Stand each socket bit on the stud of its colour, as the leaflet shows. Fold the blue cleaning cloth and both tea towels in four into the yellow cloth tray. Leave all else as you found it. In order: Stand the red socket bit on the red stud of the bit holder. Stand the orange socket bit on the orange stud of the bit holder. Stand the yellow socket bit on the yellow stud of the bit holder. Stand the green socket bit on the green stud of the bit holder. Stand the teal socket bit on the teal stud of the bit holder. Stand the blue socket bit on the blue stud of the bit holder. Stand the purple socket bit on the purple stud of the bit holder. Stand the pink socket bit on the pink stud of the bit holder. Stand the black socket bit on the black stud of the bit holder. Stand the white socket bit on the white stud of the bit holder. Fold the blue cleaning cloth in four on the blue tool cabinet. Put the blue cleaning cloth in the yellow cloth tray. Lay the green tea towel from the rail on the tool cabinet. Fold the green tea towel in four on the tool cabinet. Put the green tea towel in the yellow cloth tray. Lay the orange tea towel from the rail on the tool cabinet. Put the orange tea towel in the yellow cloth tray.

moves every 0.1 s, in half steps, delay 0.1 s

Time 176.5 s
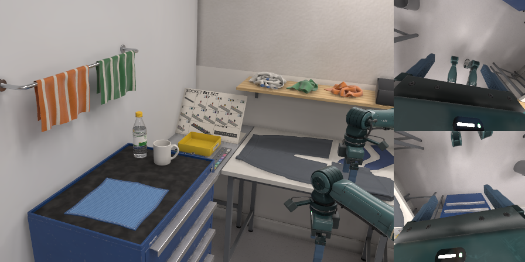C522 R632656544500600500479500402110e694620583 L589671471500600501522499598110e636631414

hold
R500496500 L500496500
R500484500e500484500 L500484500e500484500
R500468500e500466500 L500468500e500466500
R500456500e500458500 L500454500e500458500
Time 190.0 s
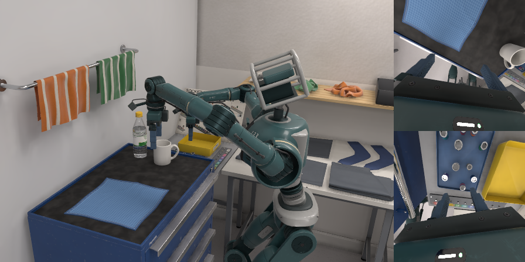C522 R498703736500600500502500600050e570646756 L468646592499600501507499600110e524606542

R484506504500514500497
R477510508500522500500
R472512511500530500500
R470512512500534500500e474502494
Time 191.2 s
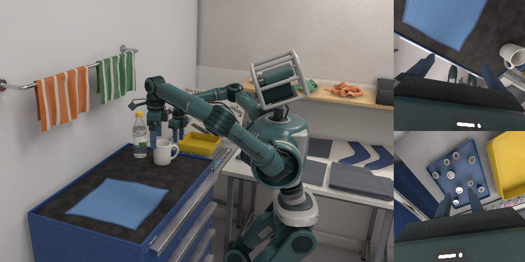C522 R480711742501600500562500579039e554644751 L468646592499600501507499600110e524606542

R469512510500532500497
R469514510500532500500
R470516512500532500500
R471522509500534500500
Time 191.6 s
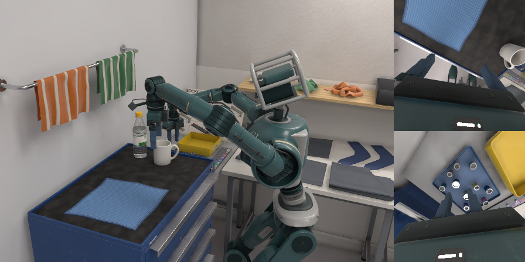C522 R473714745500600500579500561036e548644748 L468646592499600501507499600110e524606542

R471528509502532499495
R470538507502532499500
R473544505501532502500
R478542505501526502500
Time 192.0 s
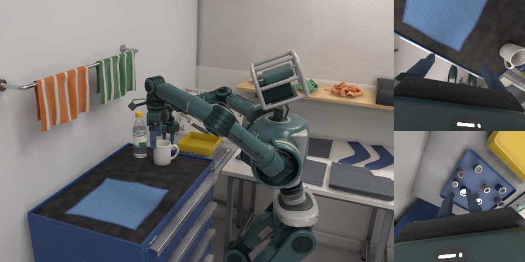C522 R467721746501600500592499539031e540647743 L468646592499600501507499600110e524606542

R484530504500518500500
R491516500
R497504499501502502500
hold
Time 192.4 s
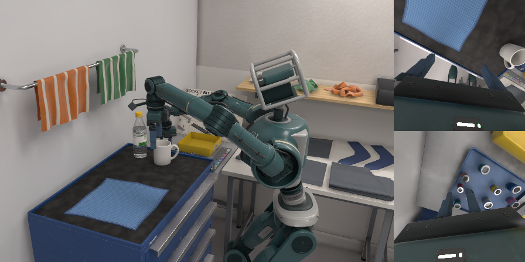C522 R464726747501600500596499529031e535651740 L468646592499600501507499600110e524606542

R501498502500500500500
hold
hold
R502508499500500500497
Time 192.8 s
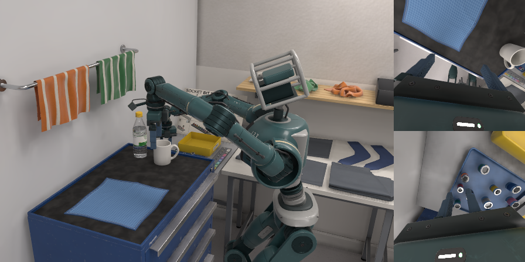C522 R464726747500600500596500528031e536650741 L468646592499600501507499600110e524606542

R502514499500500500496
R503522501
R502528499
R502530499
